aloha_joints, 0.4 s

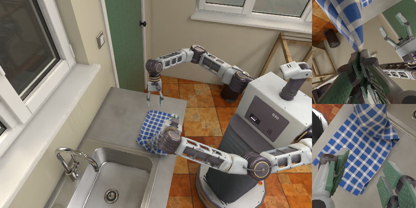R joints 94 85 -79 100 108 -90 -45, 524 -461 1128, 16 32 -94, 89 -46 -1, 60. L joints 84 -12 -45 39 110 -100 94, 559 -228 1239, -56 -67 -48, 65 -72 24, 2. Torso joints 363. Camera 974 276 2090, -35 -56 -75, -85 52 1
[1.465, -0.216, -0.780, 0.689, 1.923, -1.740, 1.637, 0.01, 1.634, 1.486, -1.376, 1.753, 1.886, -1.571, -0.783, 0.54, 0.363]

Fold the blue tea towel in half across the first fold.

[1.467, -0.217, -0.780, 0.686, 1.923, -1.741, 1.637, 0.00, 1.533, 1.621, -1.424, 1.797, 1.817, -1.472, -0.799, 0.54, 0.363]
